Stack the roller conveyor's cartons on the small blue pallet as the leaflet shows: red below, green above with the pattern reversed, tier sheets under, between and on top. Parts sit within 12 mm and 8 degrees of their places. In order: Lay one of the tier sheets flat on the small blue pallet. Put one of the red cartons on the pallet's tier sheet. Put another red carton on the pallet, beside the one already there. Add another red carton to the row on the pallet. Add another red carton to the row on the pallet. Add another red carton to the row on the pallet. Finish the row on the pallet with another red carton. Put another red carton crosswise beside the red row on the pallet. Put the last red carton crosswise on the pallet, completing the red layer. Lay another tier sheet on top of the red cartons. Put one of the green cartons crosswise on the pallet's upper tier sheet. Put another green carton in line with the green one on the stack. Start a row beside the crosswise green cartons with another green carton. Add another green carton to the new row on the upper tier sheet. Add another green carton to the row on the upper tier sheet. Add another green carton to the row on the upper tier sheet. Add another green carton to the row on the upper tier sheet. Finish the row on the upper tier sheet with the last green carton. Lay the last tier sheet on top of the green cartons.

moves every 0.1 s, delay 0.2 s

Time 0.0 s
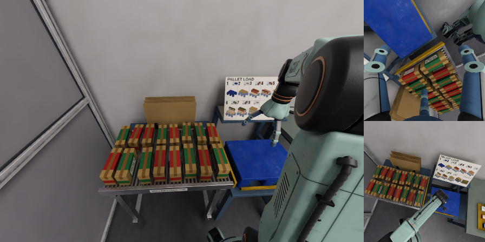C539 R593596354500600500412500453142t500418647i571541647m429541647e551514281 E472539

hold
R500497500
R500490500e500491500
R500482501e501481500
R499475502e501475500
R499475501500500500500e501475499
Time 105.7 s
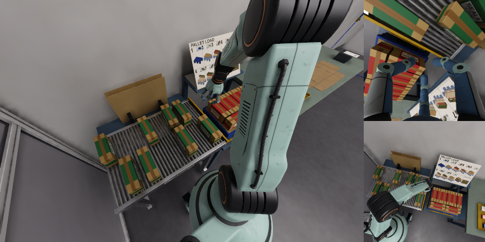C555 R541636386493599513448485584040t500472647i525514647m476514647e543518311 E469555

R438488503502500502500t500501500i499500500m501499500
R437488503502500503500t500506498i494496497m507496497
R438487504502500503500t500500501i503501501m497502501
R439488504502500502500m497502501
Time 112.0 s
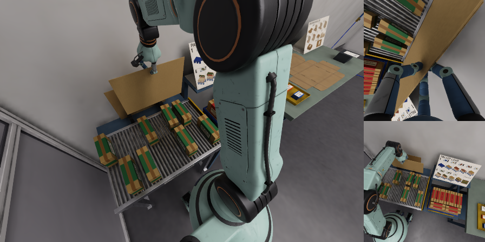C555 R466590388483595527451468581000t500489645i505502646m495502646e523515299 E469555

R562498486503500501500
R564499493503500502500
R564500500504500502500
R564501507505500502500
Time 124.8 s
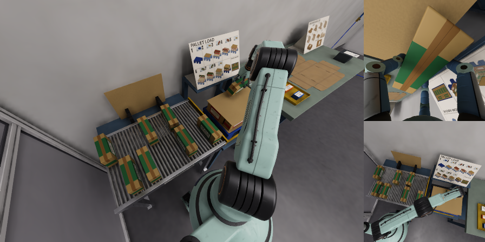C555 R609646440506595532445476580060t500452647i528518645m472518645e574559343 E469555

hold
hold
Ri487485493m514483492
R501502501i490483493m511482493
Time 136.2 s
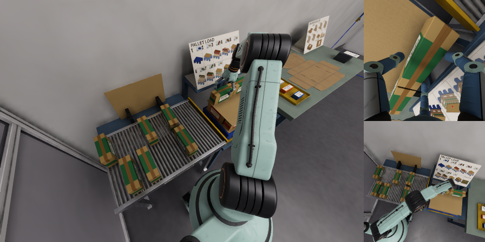C555 R575645422494600507448490585094t500446647i547528647m452528646e559547340 E469555

R469483462500479499500
R465489457499475499500
R465498457499473498500
R466505458499473498500
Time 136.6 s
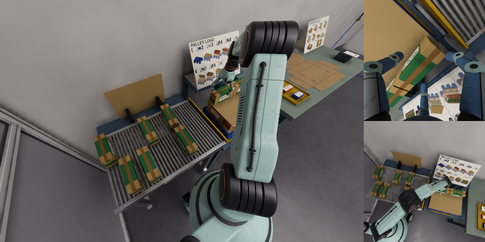C555 R566639412495600505432493573097t500444647i549528647m451528646e554536333 E469555

R465509456499473499500
R464512454499473499500
R462512453499473499500
R461513452499475499500
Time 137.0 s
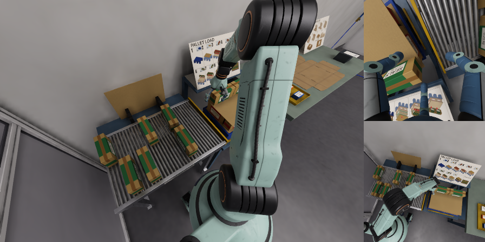C555 R551641393496600503408495540097t500444647i549528647m451528646e546525322 E469555

R461513452499477499500
R461513452499478499500
R461513452499479499500
R462513453500479499500
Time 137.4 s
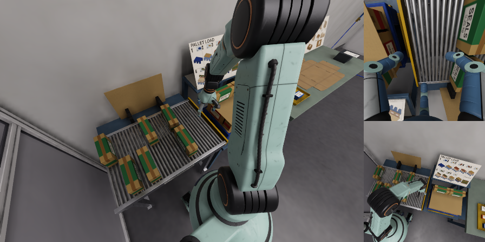C555 R534646372497600501400497503097t500444647i549528647m451528646e538519313 E469555

R462513453500479499500
R462513453499479499500
R465513456499481500500
R473510466499485500500
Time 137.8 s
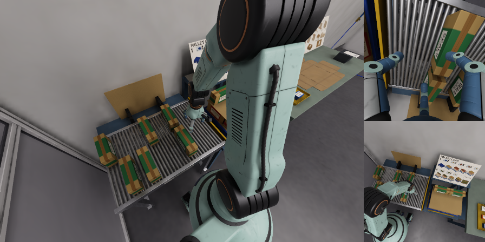C555 R517652351500600501405500470097t500444647i549528647m451528646e530516305 E469555

R483506479499490500500
R491503490
hold
hold
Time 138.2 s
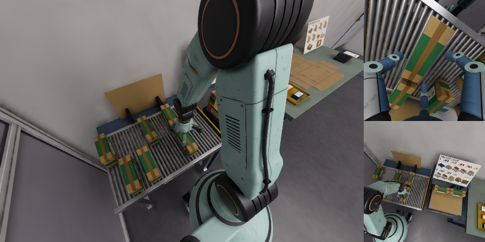C555 R506656336501600500414501449097t500444647i549528647m451528646e524516302 E469555

hold
R500508500
R500516500
R500521501
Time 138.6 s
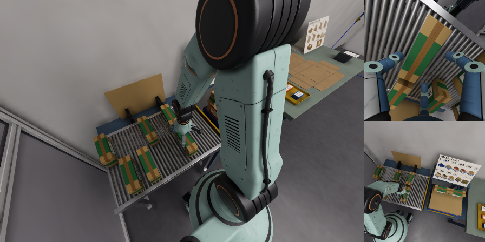C555 R505657335500600500414500448097t500444647i549528647m451528646e523516302 E469555

R500522501t500506500i495497500m506497500
R500521500t500512500i490494500m511494500
R500517500i490494500m511494500
R500510500t500505500i491495500m509495500
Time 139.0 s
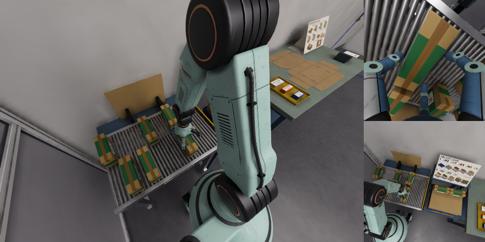C555 R505665335500600500414500448095t500445647i548528647m451528646e520521309 E469555

Rt500503499
Rt500513498i486490497m514490497
Rt500522495i477485493m523485493
Rt500522495i479485493m522485493
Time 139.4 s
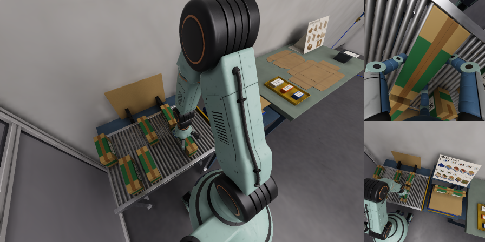C555 R505669335500600500414500448076t500452647i538523647m462523647e518524313 E469555

Rt500530492i480482491m521482491
Rt500531492i486482493m514481493
Rt500528493i487481493m512481493
Ri488481494m511480494
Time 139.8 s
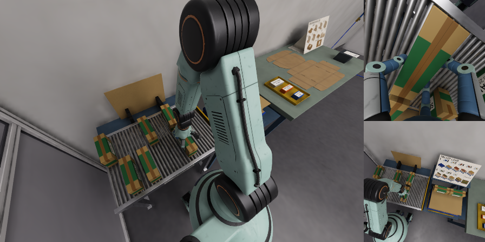C555 R505670335500600500414500448059t500454646i526521644m474521645e517524313 E469555

Ri489480494m510479494
R500499500
R500492500i491480494m509479494
R501482500
R503466502i492479494m509479493
R507454505i493479495m508479494
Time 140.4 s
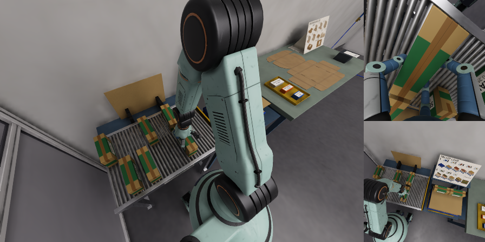C555 R505667335500600500414500448059t500453647i526520645m473519645e518523311 E469555

R518448512
R530453519i494479494m506479494
R541466527
R549479534i495479494m505479494
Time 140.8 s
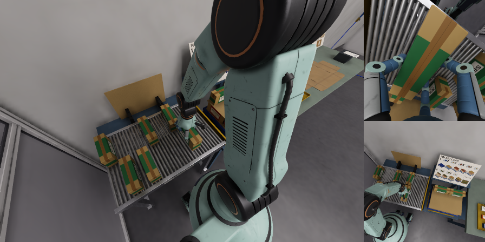C555 R510648339500600500414500449059t500452647i527519645m473519645e528513298 E469555

R554491537
R555498537
R555500537
R556500538501500498500
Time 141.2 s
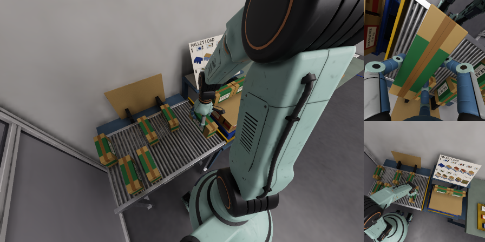C555 R531640353499600499414499449059t500451647i527518645m473518645e537511296 E469555

R556501537
R557502537502500497500
R556504535503500495500
R556505535503500494500
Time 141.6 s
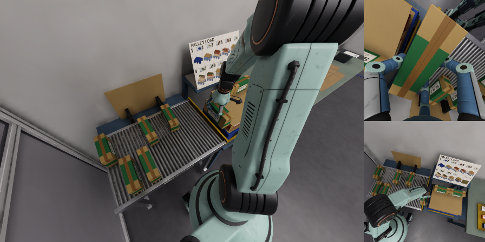C555 R555641369500600500414499448059t500451647i527518645m473517645e544516307 E469555

R555505534503500495500
R556505535504500495500
R557505535504500494500
R556505535503500494500
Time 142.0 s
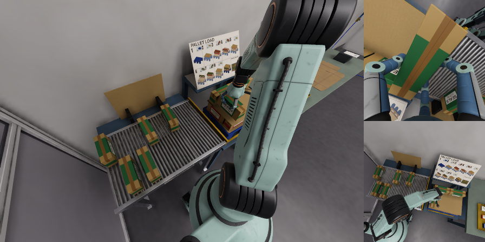C555 R579643384506600503415507448059t500451647i527518645m473517645e554522317 E469555

R557505535503500494500
R556505535504500494500
R556505534504500495500
R556505534504500495500
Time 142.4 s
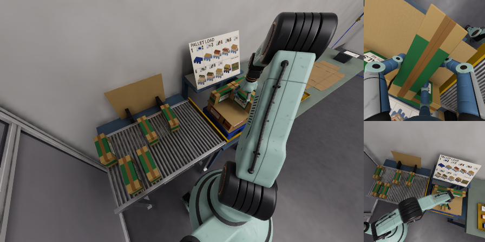C555 R604645399513599507415515449059t500451647i527518645m473517645e564533327 E469555

R554505533504500495500
R548505530503500495500
R536503522503500496500
R523502514502500497500
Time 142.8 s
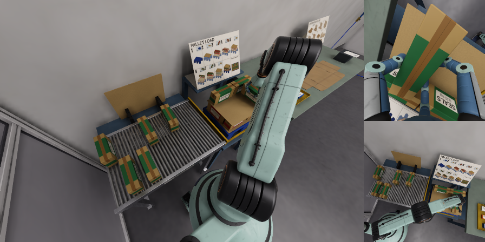C555 R627647413518598511416522450059t500451647i527518645m473517645e576547335 E469555

R511501507
hold
R500500500501500499500
hold
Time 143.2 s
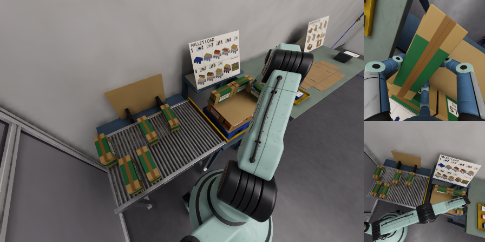C555 R636648419521597513417525450059t500451647i527518645m473517645e582557339 E469555

hold
R500503504500500499500
R500507507500500498500
R501510508500500498500
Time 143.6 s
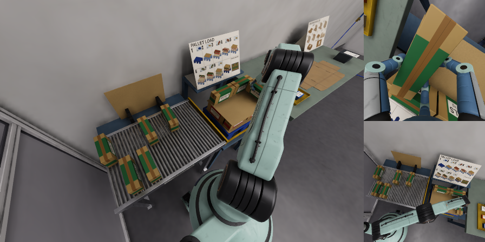C555 R636648419522597513417526450059t500451647i527518645m473517645e582557339 E469555

R501509507500500498500
R501508504500500498500
R500506502
R500503501
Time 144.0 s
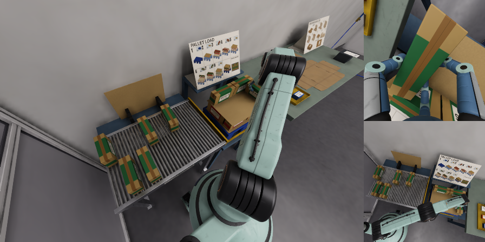C555 R636652421524596513418527450059t500451647i527518645m473517645e582562341 E469555

Rt500531492i496480495m505480495
R500500500
hold
R500501500499500500500t500524495i494488497m506488497
Rt500508499i498495499m501495499
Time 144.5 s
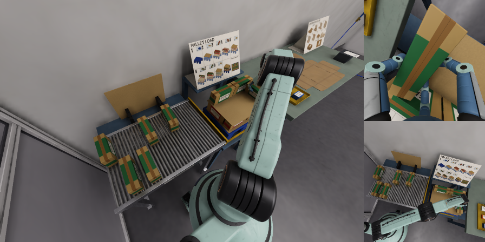C555 R636653422525596513418528450059t500451647i527518645m473517645e582563342 E469555

R500502500t500499500i501500500m499500500
Rt500497500i503501500m497501500
R500500500t500496500i505502500m495502500
R499498500t500491500i520510501m480510501
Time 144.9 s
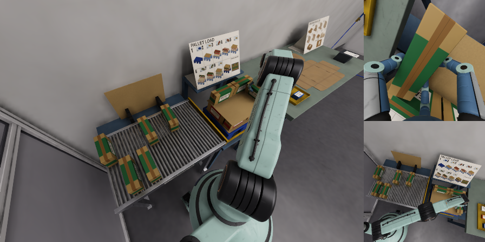C555 R636654422525596513418528450062t500448647i527518645m473518645e582563342 E469555

R499497499t500490500i518509501m482509502
R499495499500500501500i513506501
R500493500t500496499m495502500
R501492501498500502500m499500500
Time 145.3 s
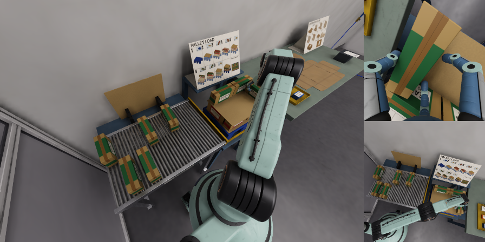C555 R636653422525596512418528450090t500439647i542525646m458525646e582563342 E469555

R503491502497500503500t500501500
R506490504498500504500t500502500
R506490503498500504500t500500501i503501500m497501500
R495491499498500503500t500503500
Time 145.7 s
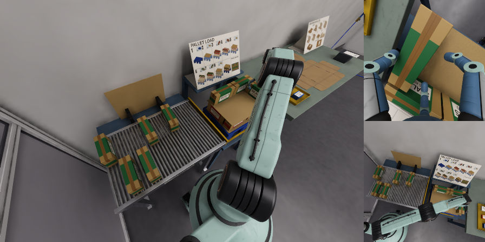C555 R637649423521597510417523449098t500436646i546527647m454527646e583565342 E469555

R481489495499500502500t500506500
R463483491t500507500
R449480486499501502500
R441486483499501503500
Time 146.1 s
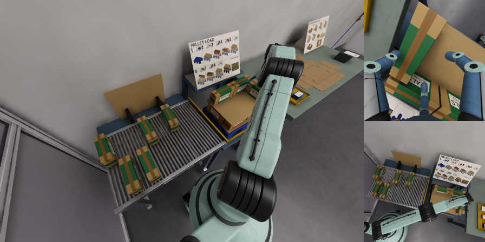C555 R632644421517598508416519449099t500440646i549528647m451528646e583564342 E469555

R437494483499501503500
R436499483498502503500
R437501483498502503500
R437502483498501503500
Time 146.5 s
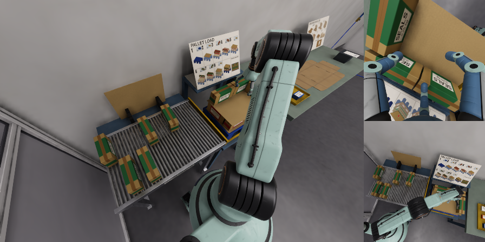C555 R606639415514599507415516450097t500443647i549528647m451528646e569545336 E469555

R436502482498501504500
R436503483498501504500
R436503483498501503500
R436503483498502503500
